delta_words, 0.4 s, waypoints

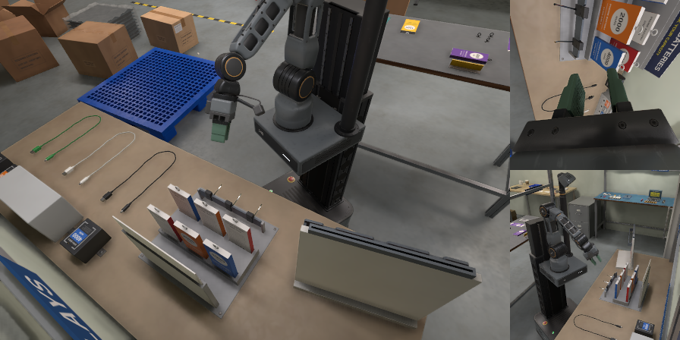R -140 535 579, -24 81 -53, -5 -56 -83, 34. Base. Camera 786, -6 77 64, 100 7 0

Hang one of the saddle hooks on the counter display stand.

R left 19 down 43 near 14 tipaway 8 ccw 13 tipleft 21
